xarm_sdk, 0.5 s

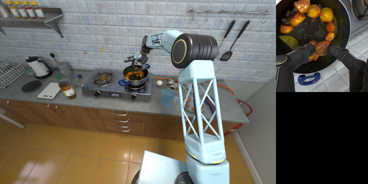R 826 470 257, 11 39 -92, 27 88 40, 29, tips 0 -28 176, 30 114 166, 0 24 178, -30 119 162. Base. Head 16 48. Camera 16 225 846, 65 18 -74, 27 -96 0
arm.set_servo_cartesian([825.9, 470.2, 256.9, 156.3, -0.5, 163.2])
arm.set_gripper_position(160)
arm.move_thumb(0.0, -27.8, 175.8)
arm.move_index(30.3, 114.0, 165.9)
arm.move_middle(0.0, 24.1, 177.9)
arm.move_ring(-30.3, 118.9, 162.2)
base.move(0.0, 0.0, 0.0)
head.move(15.7, 47.7)

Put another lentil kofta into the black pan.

arm.set_servo_cartesian([831.5, 510.7, 182.3, 154.7, 0.5, 166.5])
arm.set_gripper_position(77)
arm.move_thumb(0.0, -25.9, 175.2)
arm.move_index(30.3, 119.5, 161.0)
arm.move_middle(0.0, 20.6, 176.5)
arm.move_ring(-30.3, 119.1, 162.1)
